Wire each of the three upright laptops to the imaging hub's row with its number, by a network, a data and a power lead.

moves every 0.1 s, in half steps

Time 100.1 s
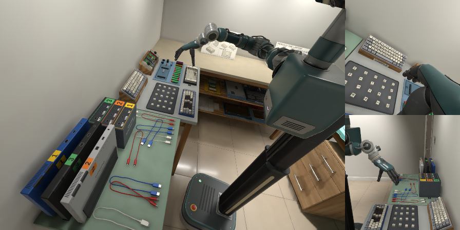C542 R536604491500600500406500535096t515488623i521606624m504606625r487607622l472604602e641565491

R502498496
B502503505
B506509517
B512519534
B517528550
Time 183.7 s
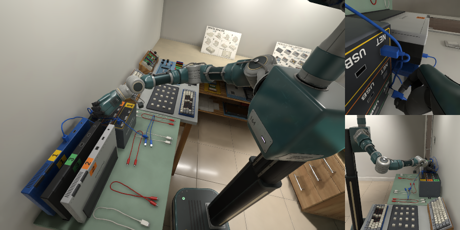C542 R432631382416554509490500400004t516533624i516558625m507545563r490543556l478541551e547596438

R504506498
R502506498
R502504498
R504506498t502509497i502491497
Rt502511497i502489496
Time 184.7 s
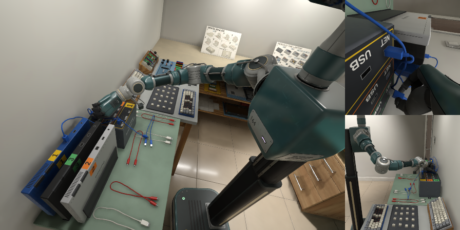C542 R432632382416553509490500400003t515534624i516559625m507545563r490543556l478541551e547597438

hold
R506504498t504516495i503483494
R510504497t504514496i503485495
R514504497t503513496i502486495
R512504497500500498500t503512496i502487495
R508502497497502486500t504511496
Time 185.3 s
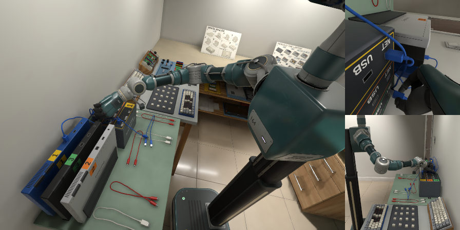C542 R434632382416554508490500400003t515534624i516559625m507545563r490543556l478541551e548596438

R504500498494502474500t504511497i502488496
R500496498493502468500t502509498i501490497
R500494498491502469500t501505499i501494499
R498494498491504469500t500504499i500495499m500500501r500499501l500500501
R498496498491504467500m500500502r500499502l500500502
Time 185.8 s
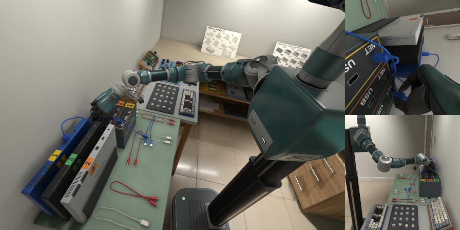C542 R434632382433574506487496401004t517533624i516559626m507544563r490543556l478541551e542593436

R498496498491502467500i501494498m499500503r500499502
R500496500494502470500r500499502l501499502
R502496498497502482500
hold
hold
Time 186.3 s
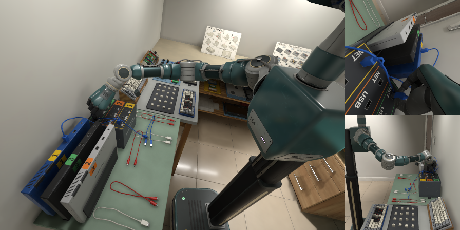C542 R434632382449586503484494401004t516533624i516559626m506544566r490541559l479540554e537591433

R502498498500500500500
hold
hold
R502502498502498500500t501507498i501494498m500500501r500500501
R502508496504498500500t502512496i502489496r500501500
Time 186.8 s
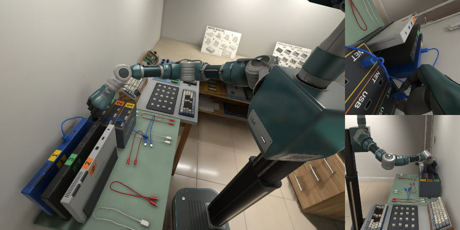C542 R434632382449586503485494401004t516533624i516559625m506544566r490541559l479540554e536591432

R502512496504504500500t502515495i503485494m500500499r500501498l500501499
R502516498502508500500t502518494i503482493m500500498l500501498
R498518504498506500500t502521492i503479491m500500497r499501498
R496518506492502501500t503524490i504476489r499501498
R499520508488498501500t504527489i505473487l500500499
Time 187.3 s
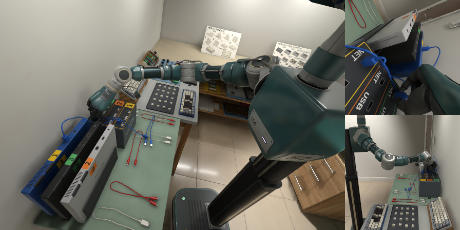C542 R434634382449586503482493402002t515534624i516558625m506544564r490543557l478541552e537592432

R501520508488496501500t505529487i506470485m500501499r500500499
R502520504496502500500t505530486i506469484
R504522500508510497500
R502520496514514495500
R500518494514512495500e490488501
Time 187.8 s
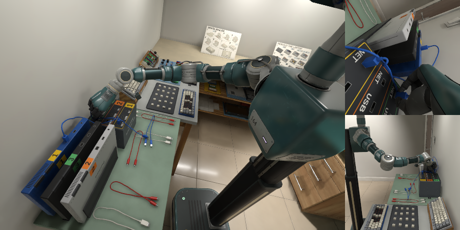C542 R434635382449586504478491403002t515535623i516559625m506545563r490543556l478541551e537593432

R496516500504502498500
R498514506496492500500
R500508504496488500500
R502504502502490498500
R502502500504494498500
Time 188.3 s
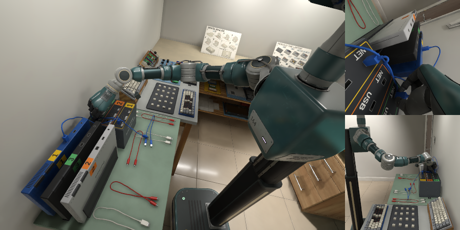C542 R434635382449586502483492402002t515535623i516559625m506545563r490543556l478541551e537592432

hold
hold
R502500498t504523491i504475489
R504496498t501508498i501491497
R508488497t500499500i499500500
R516476497i499501500
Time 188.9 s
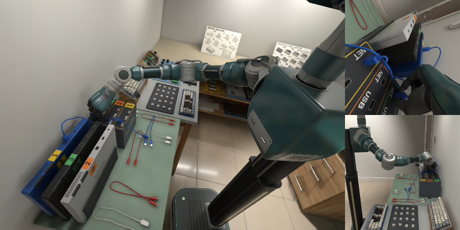C542 R434634382450586502484493402004t516533624i516560626m506545563r490543556l478541551e537591433

R524460496t500499499i500502499
R532450499500500504500t500499499
R541450505501502512500t500496500i500504500m500499503r500499502l500499501
R551454512502506522500t499497501i499504501m500499504r500497504l500499503
R557464515504510530500t499498501m500499507r500498506l501497504
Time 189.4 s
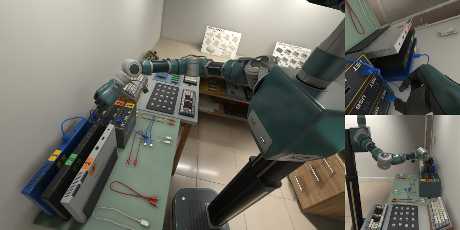C542 R442623383443582504482492402009t516530624i516564625m506544565r490541558l478540552e545587442

R561478515505512532500t499499501m500500504r500499504l501499505
R563494511507514532500m500500502
R563504507509514531500m500500502r500500502l500501503
R562512503512516529500r500500502l500500502
R562518501514520527500m500500502r500500502
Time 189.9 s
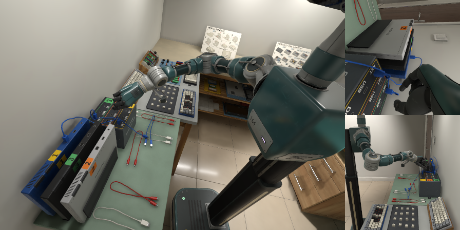C542 R458621387424562518472493404010t515529625i515565626m506544570r490540563l478539558e564586452

R560524499516522525500m500500502r500500502l501500501e569568486
R558528499518524523500m500500502r500500502l501500501
R556534499522526518500m500500502
R554538498521528514500m500500502
R550542494523530510500
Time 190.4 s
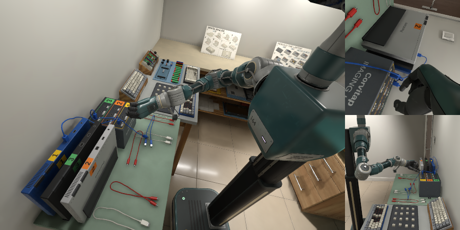C542 R472628388421543544452501412010t515529625i515565626m506544573r490540566l479539560e581606445

R545546490523532506500
R541546487522532500500
R535546485522532496500
R531544485520530494500
R527544484517530491500
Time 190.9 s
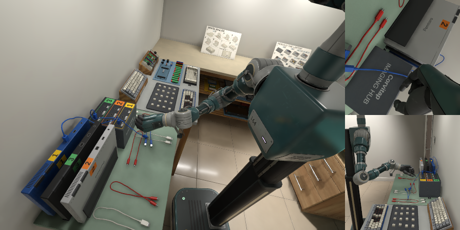C542 R483640387437532571430516431010t515529625i515565626m506544574r490540566l479539560e588625426

R523542484515532487500
R517540483513532485500
R513538483511532483500
R509536483511530483500
R505534484509530481500
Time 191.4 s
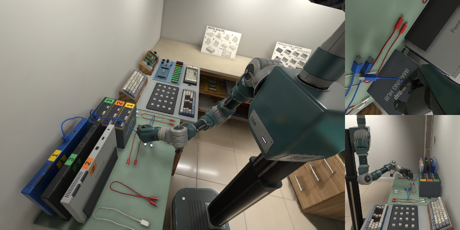C542 R488651383465530589417534456010t515529625i515565626m506544574r490540566l479539560e585635405

R503532484505530482500
R501530484502532480500
R499530484500532480500
R493526485498530480500
R491524487498530480500
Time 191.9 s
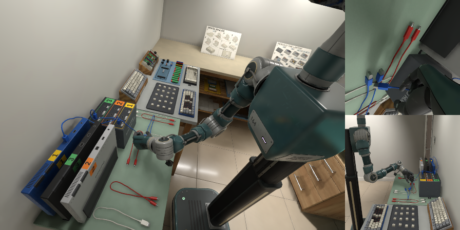C542 R489659380496532595416550480010t515529625i515565626m506544574r490540566l479539560e575638387

R491522489498530480500
R491522491497526482500
R492522495495522486500
R492520499495518490500
R496512498498510494500
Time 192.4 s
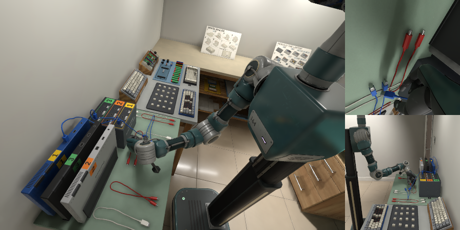C542 R487665378523533592421562497010t515529625i515565626m506544574r490540566l479539560e565636375

hold
hold
hold
R509498515496496498500
R515498531492490495500
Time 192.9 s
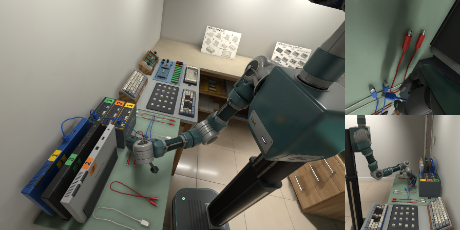C542 R487665379523534591422563496010t515529625i515565626m506544574r490540566l479539560e565636375

R515500535491488493500
R512506523491488493500
R507510513494492495500
R505512508498496496500
R502512504500498498500
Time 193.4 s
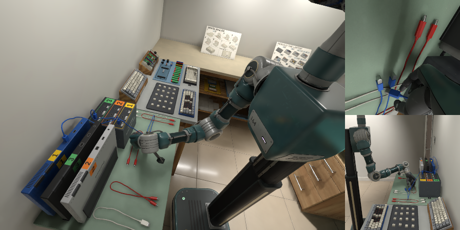C542 R489668385518539590427567486010t515529625i515565626m506544574r490540566l479539560e570637382

R502512502
hold
hold
hold
Rt500506500i500494500
hold
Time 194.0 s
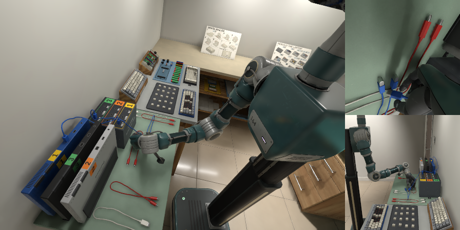C542 R489669386518539590427567485008t515530625i515564626m506544574r490540566l479539560e570637382

Rt500506500i501493500
Rt500502499i500497499
Rt501506498i501493498m500500499r500500499l500500499
Rt501510496i502489496m500500497r500500497l500500497
R502500498t501512496i502488496
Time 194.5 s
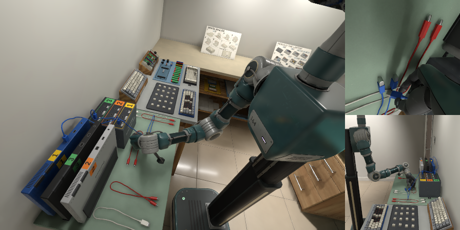C542 R489669386518539590427567485003t515534624i516559626m506544573r490540565l479539558e570637382

Rm500500497r500500497l501501497
Rt502512496m500500497r500500497l501501498
Rm500500497l501501498
R502498498m500500497r500500497l500500498
hold
